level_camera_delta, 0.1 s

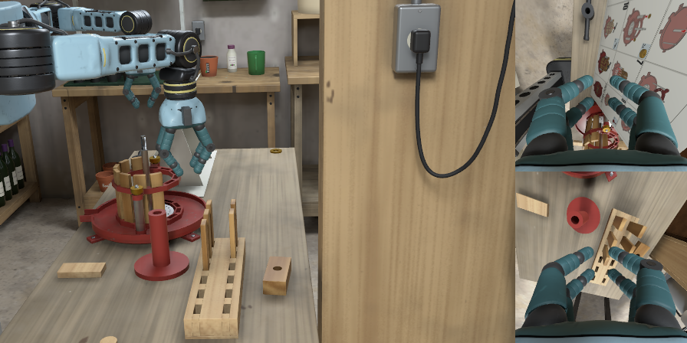R -146 361 1082, 1 100 1, 95 -1 31, 19, tips 19 -17 131, 19 18 131, -19 18 131, -19 -18 131. L -336 365 1670, 0 100 0, 99 0 17, 21, tips 18 19 131, 19 -18 131, -19 -19 131, -19 19 131. Base. Camera 596, -1 33 94, 100 3 0

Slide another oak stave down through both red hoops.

R523524450499524501500t500499500i500500500m500500500r500500500 L500500500500500500501t500500500i500500500m500500500r500501500 B500500500
